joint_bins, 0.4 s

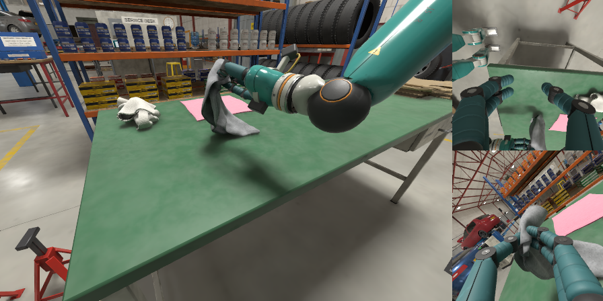R joints 82 74 -115 124 -44 -77 -98, 536 -265 991, 99 13 4, 12 -78 -62, 3, tips 0 -13 146, 12 6 147, -12 8 148. L joints 107 60 -94 93 -64 67 49, 499 130 999, 0 -25 -97, 100 0 0, 45, tips 0 32 145, 12 -30 146, -12 -31 146. Torso joints 477. Base. Head -32 31. Camera 185 -47 1053, 73 -45 -52, -52 -85 0

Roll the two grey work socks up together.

119 132 134 120 108 138 193 0 128 128 128 128 128 128 128 128 128 127 127 128 127 128 128 128 92 128 128 128 128 128 128 128 128 128 129 128 128 128 128 128
